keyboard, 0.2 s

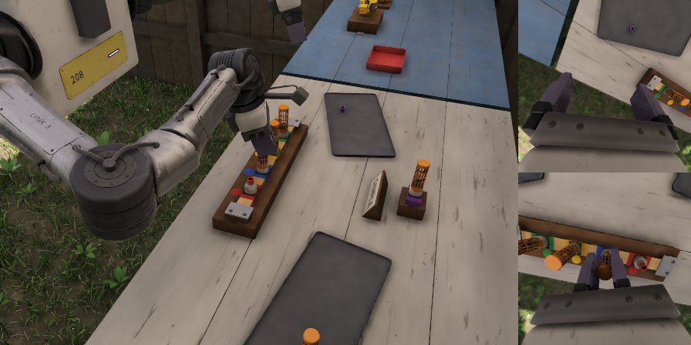R 12 518 728, 33 94 0, 1 0 -100, 22. L 96 423 1100, 31 95 0, -2 0 -100, 94. Camera 628, 0 63 78, 100 0 0

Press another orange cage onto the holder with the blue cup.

R> f4 x9
